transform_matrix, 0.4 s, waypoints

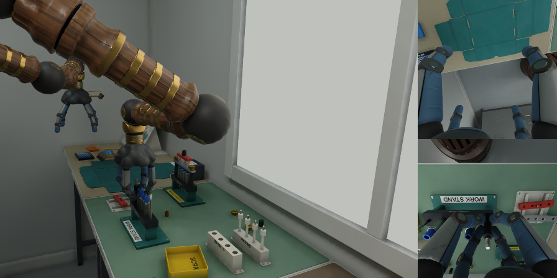R 584 -114 101, 3 -1 -100, 98 19 2, 22, tips 0 -19 178, 20 0 178, 0 22 178, -21 0 179. L 823 447 240, 0 0 -100, 0 -100 0, 195, tips 0 110 179, 110 0 179, 0 -110 179, -110 0 179. Camera -233 -817 520, 87 46 -20, 47 -88 4
right matrix: -0.193 0.981 0.026 0.584 0.981 0.193 -0.007 -0.114 -0.012 0.024 -1.000 0.101; gripper: 0.022; thumb: 0.000 -0.019 0.178; index: 0.020 0.000 0.178; middle: 0.000 0.022 0.178; ring: -0.021 0.000 0.179
left matrix: 1.000 0.000 -0.002 0.823 0.000 -1.000 0.001 0.447 -0.002 -0.001 -1.000 0.240; gripper: 0.195; thumb: 0.000 0.110 0.179; index: 0.110 0.000 0.179; middle: 0.000 -0.110 0.179; ring: -0.110 0.000 0.179

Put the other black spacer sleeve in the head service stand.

right matrix: -0.192 0.981 0.026 0.581 0.981 0.193 -0.007 -0.117 -0.012 0.025 -1.000 0.157; gripper: 0.030; thumb: 0.000 -0.025 0.178; index: 0.025 0.000 0.178; middle: 0.000 0.025 0.178; ring: -0.025 0.000 0.179
left matrix: 1.000 0.000 -0.001 0.823 0.000 -1.000 0.001 0.447 -0.001 -0.001 -1.000 0.240
